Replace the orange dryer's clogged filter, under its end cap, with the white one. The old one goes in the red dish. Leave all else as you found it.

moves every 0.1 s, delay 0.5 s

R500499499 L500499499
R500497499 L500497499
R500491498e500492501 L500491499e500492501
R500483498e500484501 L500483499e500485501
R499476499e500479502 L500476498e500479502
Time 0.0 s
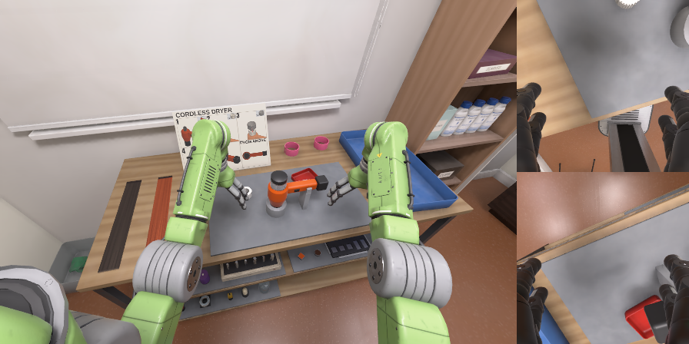C545 R579642358500600500401500516126t518426647i518574647m482574647r482426647e563596284 L471642360499600500599501484126t518574647i518426647m482426647r482574647e460604288 E509544

R499475499e500478502 L499475498e500477502
R500475499e500476502 L499475499e500476502
R500477499e500477501 L500477499e500477502
R500478499e500478501 L500478499e500478501
R500478499e500479501 L500479499e500479501
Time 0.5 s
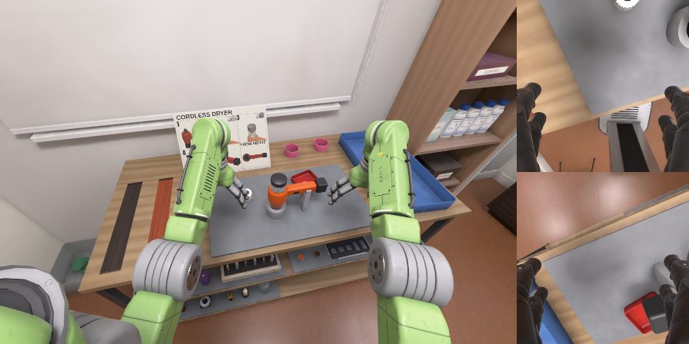C545 R579641358500600500401500516126t518426647i518574647m482574647r482426647e563596284 L472641360499600500599501484126t518574647i518426647m482426647r482574647e460604288 E509544

R500478498e500479501 L500479499e500480501
R499480498e500481501 L500480498e500481501
R499486499e500485501 L499486498e500485500
Re500491501 L499494499e500493501
hold
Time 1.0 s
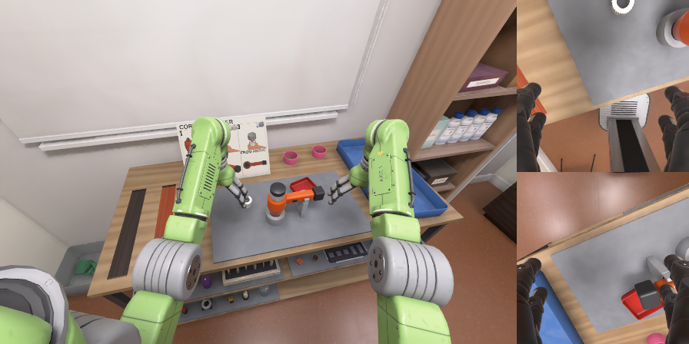C545 R579640358500600500401500516126t518426647i518574647m482574647r482426647e563596284 L472640360499600500599501484126t518574647i518426647m482426647r482574647e460604288 E509544

hold
L500498499
hold
R502499496t500503500i500498500m500498500r500502500 L502499497t500497500i500503500m500503500r500497500
R509500488t500508500i500492500m500492500r500508500 L513499495500503500500t500492500i500509500m500509500r500491500
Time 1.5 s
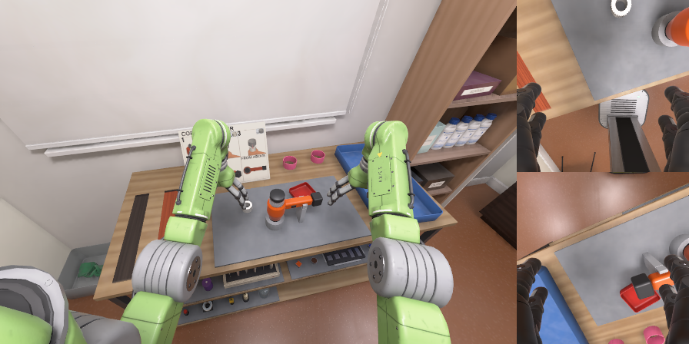C545 R579642358500600500401500516126t518426647i518574647m482574647r482426647e563595285 L471642360499600500599501484126t518574647i518426647m482426647r482574647e460603288 E509544

R518501479t500512500i500488500m500488500r500512500 L527499492500506500500t500488500i500512500m500512500r500488500
R527501470t500510500i500489500m500489500r500511500 L541500488500509500500t500490500i500511500m500511500r500489500
R534502464t500508500i500489500m500489500r500510500 L550500485500511500500t500492500i500511500m500511500r500489500
R536503461t500505500i500489500m500489500r500511500 L553500484500512500500t500494500i500511500m500511500r500489500
R534503462t500505500i500489500m500489500r500511500 L553500485500512499500t500495500i500511500m500511500r500489500
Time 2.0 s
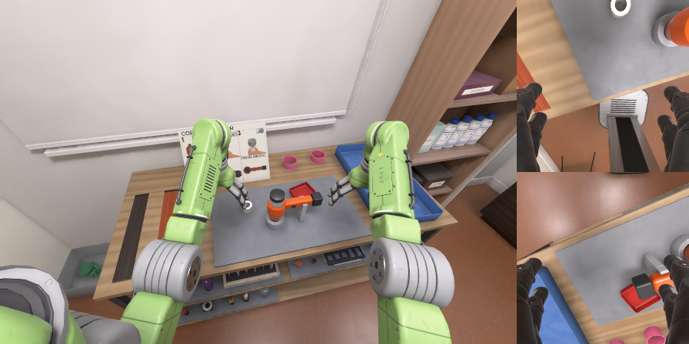C545 R580641357500600500401500516126t518428647i518572647m482572647r482428647e563595284 L473642360499600500599501484126t518572647i518428647m482428647r482572647e460603287 E509544

R531503465t500506500i500489500m500489500r500511500 L552501485500512499500t500494500i500504500m500504500r500496500
R527502470t500507500i500491500m500491500r500509500 L551501485500512499500t500493500i500504500m500504500r500496500
R520502478t500508500i500496500m500496500r500504500 L551501486500512499500i500500499m500500499r500500499
R513501485t500508500i500497500m500497500r500503500 L551501486500512499500i500512500m500512500r500488500e523494502
R506500492t500499500i500495500m500495500r500505500 L551500486500511499500t500501500i500502500m500502500r500498500e524490501
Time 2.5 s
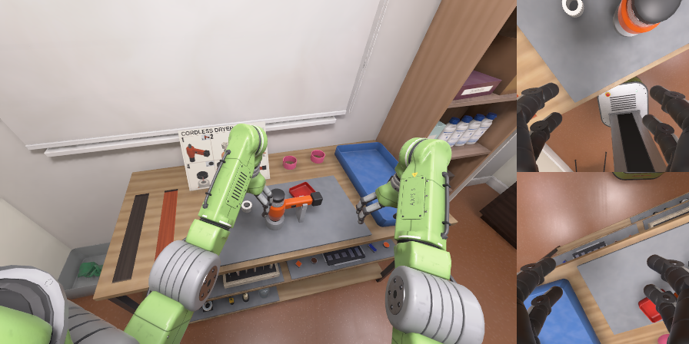C545 R596643340500600501401500516095t518443647i518554647m482554647r482446647e567598272 L497642354499600500594501465094t518557647i518447647m482447647r482553647e468603286 E509544

Rt500508499i500480497m500480497r500520497 L551500485501511498500t500499500i500502500m500502500r500498500
R498500498t500502500i500500499m500500499r500500499 L547501486501511498500t500497500i500497500m500497500r500503500
Rt500504500i500505500m500505500r500495500 L541500488500510499500i500498500m500498500r500502500
L529499492500507499500
L518499495500504498500
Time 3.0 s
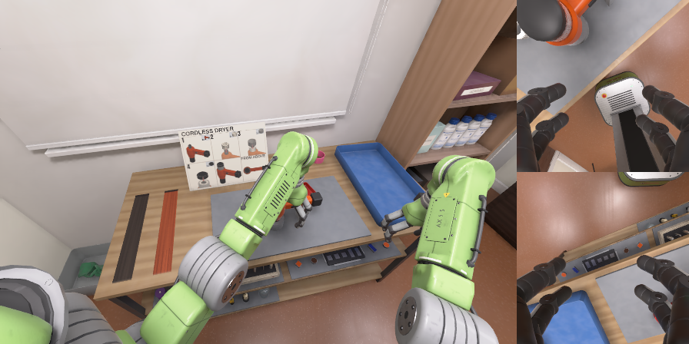C545 R608645329500600500401500516075t518453647i518544647m482544647r482455647e570603264 L523643347499600500585501447081t518549647i518453646m482453646r482547646e480602287 E509544

L507499497500502498500
hold
L498499499
hold
hold
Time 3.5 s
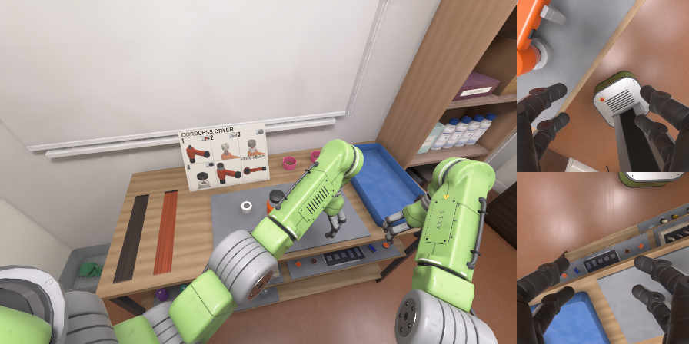C545 R608646328500600500401500516069t518457647i518542647m482542647r482458647e569603264 L548645340499600500573501431077t518547647i518454647m482454647r482546647e493599288 E509544

hold
L498499499
R498498498
hold
hold
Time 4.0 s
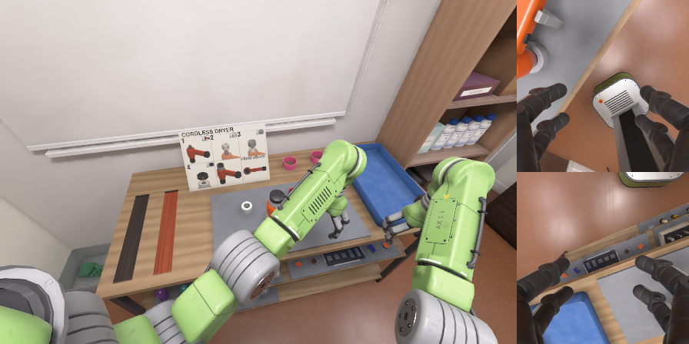C545 R608646328500600500401500516069t518457647i518542647m482542647r482457647e570603264 L549645340500600500572500431077t518547647i518454647m482454647r482546647e495600288 E509544

hold
hold
B502499504
B508494516
B517488533
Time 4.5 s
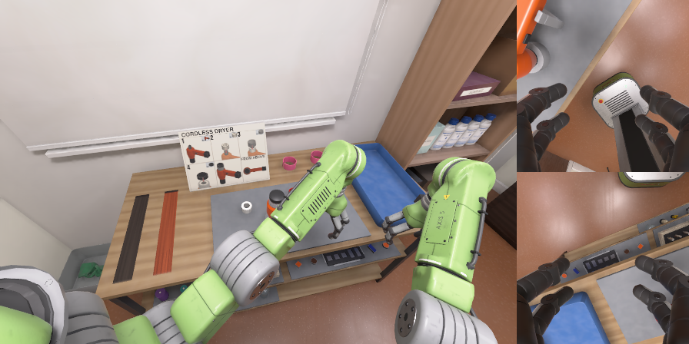C545 R608645328500600500401500516069t518457647i518542647m482542647r482457647e569603264 L549645340500600500572500431077t518547647i518454647m482454647r482546647e494600288 E509544

B525483549
B531480559
B534479564
L499500501500500500500 B534479565
B531480561
B525484550
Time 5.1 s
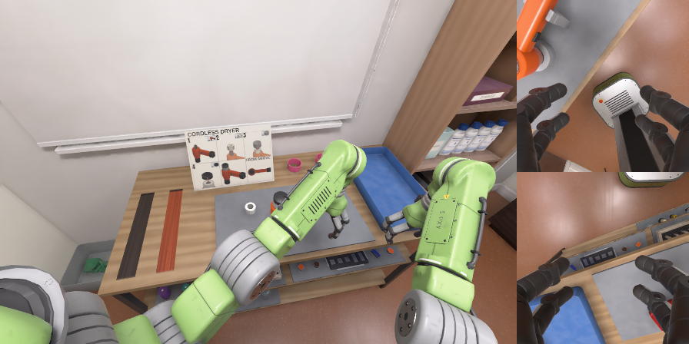C544 R608645328500600500401500516069t518457647i518542647m482542647r482457647e571603268 L550644341500600500572500431077t518547647i518454647m482454647r482546647e495600291 E509544

B518488536
B510494519
hold
hold
hold
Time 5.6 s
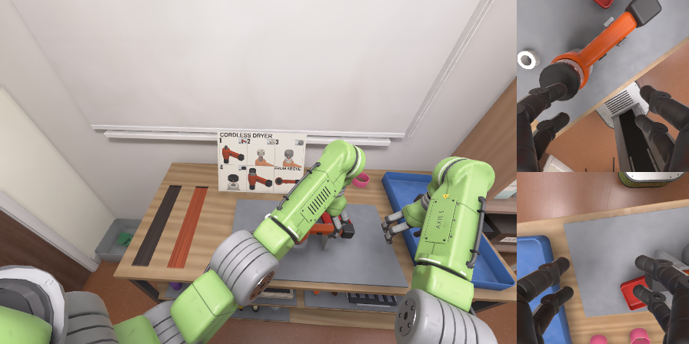C545 R607646327500600499401500516069t518457647i518542647m482542647r482457647e568603262 L548645340500600500572500431077t518547647i518454647m482454647r482546647e492600287 E509544

hold
L500501502
hold
hold
hold
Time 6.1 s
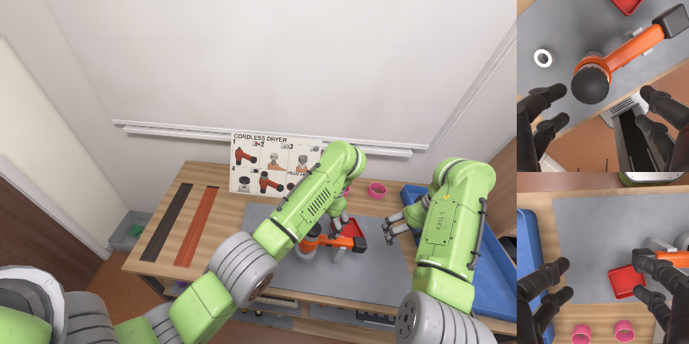C545 R608645327500600500401500516069t518457647i518542647m482542647r482457647e569603263 L549644339500600500572500431077t518547647i518453647m482453647r482546647e494600287 E509544

hold
E497501
E479507
E449517
E421527
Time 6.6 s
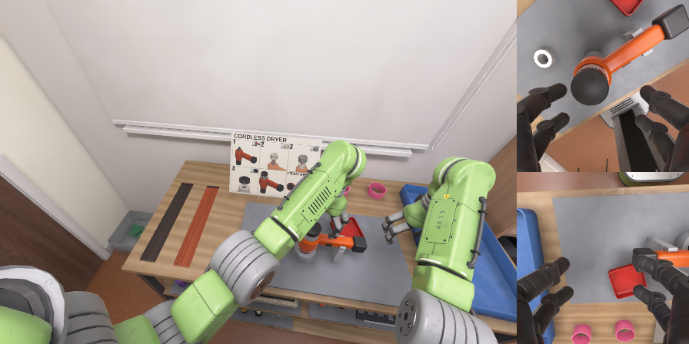C545 R608645328500600500401500516069t518457647i518542647m482542647r482457647e569603263 L549645340500600500572500431077t518547647i518453647m482453647r482546647e494600288 E509544

E408532
E418529
E446519
hold
hold
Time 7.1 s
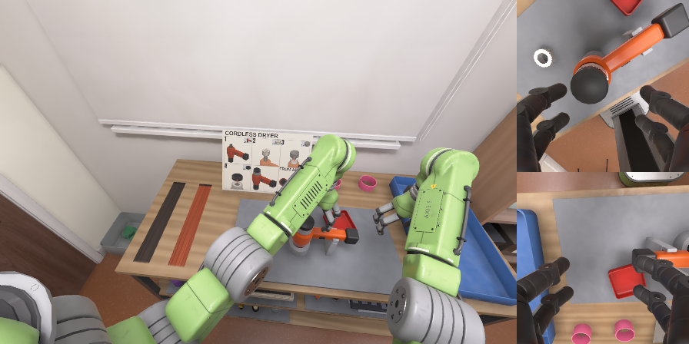C546 R600645336500600500400500508069t518457647i518542647m482542647r482457647e567603269 L540644344500600500577500437077t518547647i518453647m482453647r482546647e490599288 E505546

hold
hold
hold
hold
L496502500500499500500t500498500i500503500m500503500r500497500
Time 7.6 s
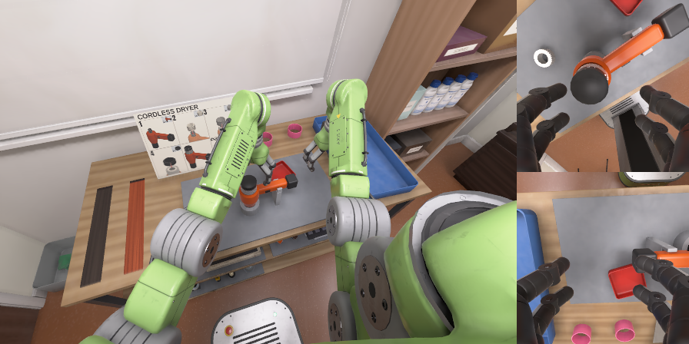C554 R554642366500600500404500471069t518457647i518542647m482542647r482457647e547600292 L496641351500600500595500469077t518547647i518453647m482453647r482546647e469597281 E483553

L492506501500498500500t500492500i500508500m500508500r500492500
L490512502500498500500t500489500i500511500m500511500r500489500
R499499499 L490517503500498500500t500493499i500510499m500510499r500490499
L492520502501498500500t500499500i500501500m500501500r500499500
L495520500t500499500i500501500m500501500r500499500
L497517499t500488498i500515497m500515497r500485497
